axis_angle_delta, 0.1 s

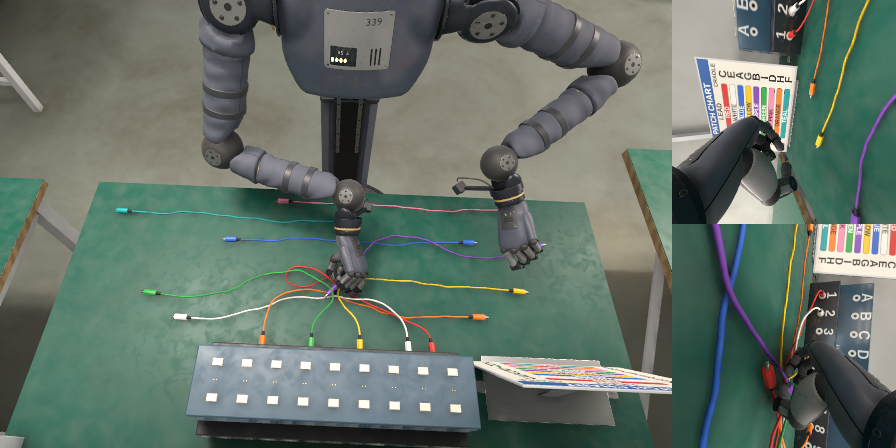R 429 -26 803, 46 -52 -72, 72 69 -4, 2, tips 17 34 106, 19 57 105, 6 44 70, -10 41 63, -21 39 57. L 386 389 908, 20 66 -72, -96 28 0, 9, tips 18 -30 106, 17 -65 108, 7 -43 74, -10 -41 66, -21 -39 60. Base. Camera 791 -37 1760, -49 1 -87, -2 100 2

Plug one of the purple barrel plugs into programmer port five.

right position: 0.1 -0.2 -0.5; rotation: -0.73 0.55 -0.41 0.3; gripper: 0.0; thumb: 0.1 0.4 -0.1; index: 0.0 -0.2 0.2; middle: 0.0 0.0 0.1; ring: 0.0 0.0 0.1; little: 0.0 0.0 0.1
left position: 0.1 0.0 0.0; thumb: 0.1 0.0 0.0; index: 0.0 0.1 0.0; middle: 0.0 0.0 0.0; little: 0.0 0.0 0.0
base: 0.0 0.0 0.0
